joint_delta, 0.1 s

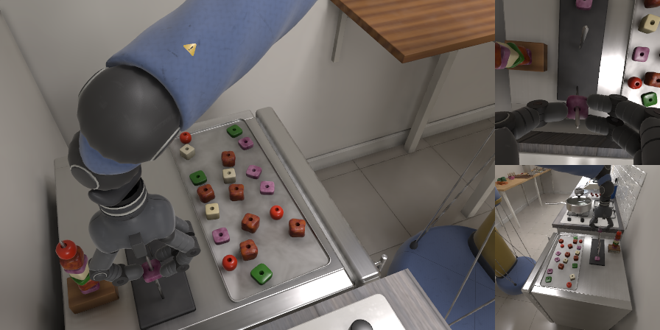R joints 96 -6 -129 36 -69 35 -47, 1029 29 972, 0 0 -100, -100 -6 0, 23, tips 0 -24 159, 15 21 160, -15 21 160. Torso joints 777. Camera 971 361 1548, -20 -64 -74, -95 31 -1

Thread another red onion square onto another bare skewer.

R474494493482517492502485t500503498i500497499m500496498
